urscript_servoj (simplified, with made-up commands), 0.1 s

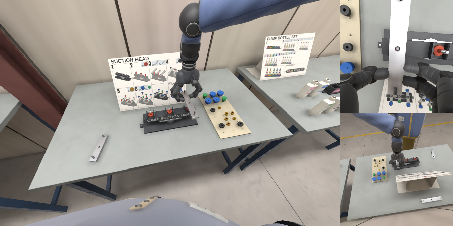R joints 119 18 -114 114 -68 23 72, 643 3 116, -5 -3 -100, -36 93 -1, 24, tips 0 -24 158, 15 22 160, -15 22 159. Torso joints 613. Base. Camera 134 9 576, 65 10 -76, 16 -99 0
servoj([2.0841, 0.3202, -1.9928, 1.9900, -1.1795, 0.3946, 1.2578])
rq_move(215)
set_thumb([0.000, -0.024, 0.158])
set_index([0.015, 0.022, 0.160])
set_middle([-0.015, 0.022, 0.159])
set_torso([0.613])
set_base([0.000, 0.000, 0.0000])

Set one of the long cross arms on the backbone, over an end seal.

servoj([2.0780, 0.3195, -1.9949, 1.9893, -1.1786, 0.3900, 1.2571])
rq_move(240)
set_thumb([0.000, -0.010, 0.151])
set_index([0.015, 0.008, 0.152])
set_middle([-0.015, 0.009, 0.153])
set_base([0.000, 0.000, 0.0001])
